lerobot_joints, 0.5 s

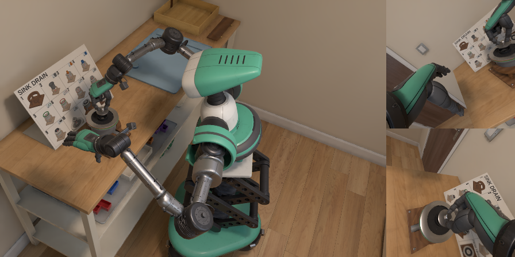R joints 128 23 -90 92 86 -71 44, 562 48 203, -1 -1 -100, 87 49 -2, 7, tips 16 30 124, 16 59 125, 7 45 62, -10 42 56, -22 42 51. L joints 116 91 -68 116 99 -62 6, 517 328 270, 32 -13 -94, -87 35 -34, 96, tips 15 12 123, 21 -106 124, 4 -106 125, -13 -107 122, -28 -104 102. Torso joints 137. Base. Camera 118 1066 1235, 4 -69 -72, -98 -15 10
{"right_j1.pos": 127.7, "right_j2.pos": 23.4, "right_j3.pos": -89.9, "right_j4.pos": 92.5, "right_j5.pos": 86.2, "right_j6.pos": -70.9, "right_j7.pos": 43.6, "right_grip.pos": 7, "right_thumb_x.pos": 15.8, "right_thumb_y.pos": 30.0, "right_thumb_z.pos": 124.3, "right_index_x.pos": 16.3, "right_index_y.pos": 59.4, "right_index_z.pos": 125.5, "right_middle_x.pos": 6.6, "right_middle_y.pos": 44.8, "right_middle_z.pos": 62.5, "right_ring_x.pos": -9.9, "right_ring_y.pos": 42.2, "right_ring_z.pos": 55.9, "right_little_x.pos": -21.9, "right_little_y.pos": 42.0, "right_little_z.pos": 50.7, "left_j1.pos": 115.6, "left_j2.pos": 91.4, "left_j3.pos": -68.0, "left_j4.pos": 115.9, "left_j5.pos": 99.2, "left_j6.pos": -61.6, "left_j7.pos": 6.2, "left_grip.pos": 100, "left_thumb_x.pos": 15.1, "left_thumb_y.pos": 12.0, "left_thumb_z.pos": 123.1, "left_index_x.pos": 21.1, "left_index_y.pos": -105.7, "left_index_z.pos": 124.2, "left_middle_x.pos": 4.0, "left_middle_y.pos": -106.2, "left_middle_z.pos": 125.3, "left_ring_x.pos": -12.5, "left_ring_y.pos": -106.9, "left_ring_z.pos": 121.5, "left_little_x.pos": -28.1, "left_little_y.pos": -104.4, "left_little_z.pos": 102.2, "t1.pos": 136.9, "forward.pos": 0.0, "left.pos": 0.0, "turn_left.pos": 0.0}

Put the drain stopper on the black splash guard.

{"right_j1.pos": 127.1, "right_j2.pos": 23.4, "right_j3.pos": -90.2, "right_j4.pos": 92.5, "right_j5.pos": 85.4, "right_j6.pos": -70.2, "right_j7.pos": 43.7, "right_grip.pos": 0, "right_thumb_x.pos": 17.2, "right_thumb_y.pos": 41.9, "right_thumb_z.pos": 121.3, "right_index_x.pos": 17.8, "right_index_y.pos": 48.0, "right_index_z.pos": 121.5, "right_middle_x.pos": 6.5, "right_middle_y.pos": 44.8, "right_middle_z.pos": 62.4, "right_ring_x.pos": -10.4, "right_ring_y.pos": 41.7, "right_ring_z.pos": 56.6, "right_little_x.pos": -21.5, "right_little_y.pos": 42.0, "right_little_z.pos": 50.5, "left_j1.pos": 115.5, "left_j2.pos": 91.4, "left_j3.pos": -68.0, "left_j4.pos": 115.9, "left_j5.pos": 99.2, "left_j6.pos": -61.6, "left_j7.pos": 6.1, "left_grip.pos": 100, "left_thumb_x.pos": 15.1, "left_thumb_y.pos": 12.0, "left_thumb_z.pos": 123.1, "left_index_x.pos": 21.1, "left_index_y.pos": -105.7, "left_index_z.pos": 124.2, "left_middle_x.pos": 4.0, "left_middle_y.pos": -106.2, "left_middle_z.pos": 125.3, "left_ring_x.pos": -12.5, "left_ring_y.pos": -106.9, "left_ring_z.pos": 121.5, "left_little_x.pos": -28.1, "left_little_y.pos": -104.4, "left_little_z.pos": 102.2, "t1.pos": 136.9, "forward.pos": 0.0, "left.pos": -0.1, "turn_left.pos": 0.0}
